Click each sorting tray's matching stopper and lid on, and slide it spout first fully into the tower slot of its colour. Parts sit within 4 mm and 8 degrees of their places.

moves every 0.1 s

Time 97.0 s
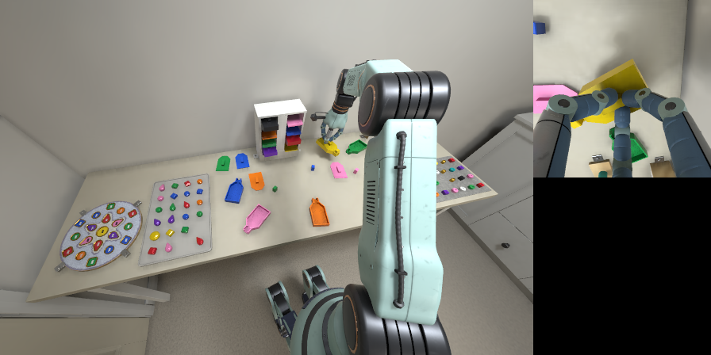C553 R568632402497600505540497591008t500486645i508504646m489507646e555540318

R479499454499469500500
R478500454499468500500
R479500453499468500500
R479499454499468501500
R479499455499468501500t500508497i492495496m510493494
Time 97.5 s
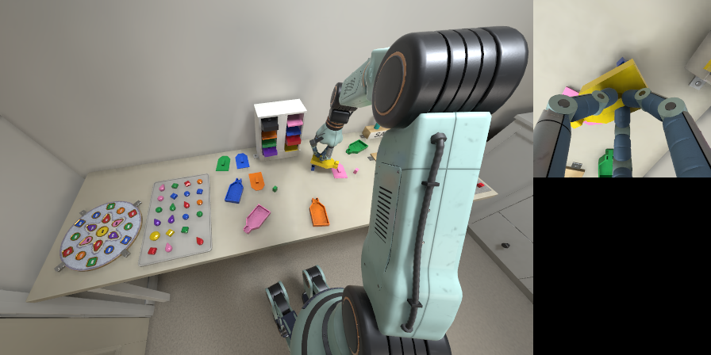C553 R556632377495600502482497598008t500486645i508504646m489507646e549524302

R481501458500471501500
R484507466500477501500
R489514475499483500500
R494519487499490500500
R497520496
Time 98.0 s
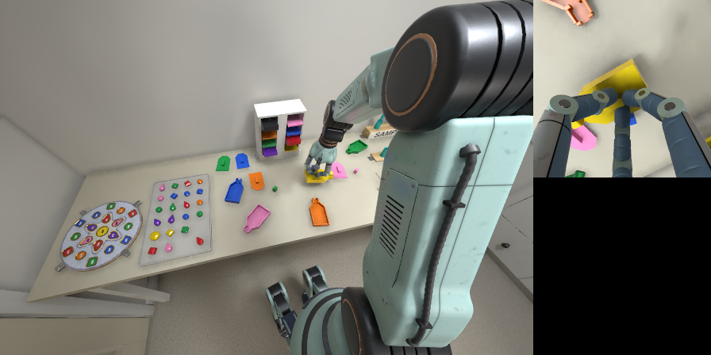C553 R548637361493600500446496584008t500486646i508504646m489507646e546519294

R500517499
R500513499500500500500
R500507500
R500502500
hold
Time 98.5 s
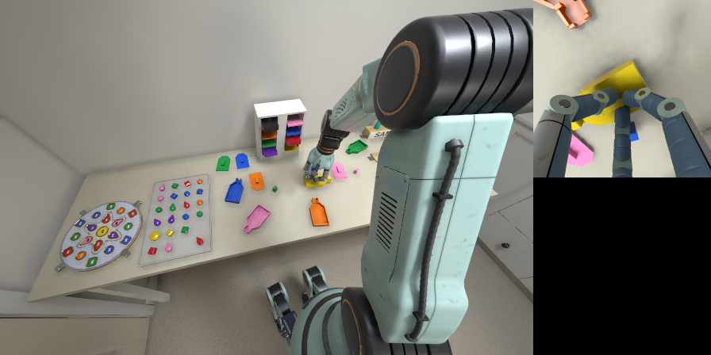C553 R548643360493600500445497584008t500486646i508504646m489507646e546521298

hold
R500500500t500504498i496498498m505496497
Rt500500499i499500500m501500500
Rt500498500i502501500m498501500
R500499500t500496500i504502500m496502500
R500494500t500490500i513508499m491505499
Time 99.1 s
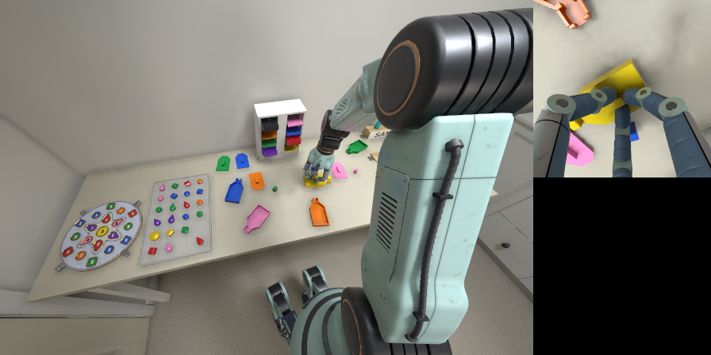C553 R548643360493600500445497584012t500483646i510505646m487508646e546521297

R500489500500501500500t500490500i512507500m491505500
R500487500499506499500t500495500
R499489500499513498500
R497494500499523498500m499500500
R497499500499530497500
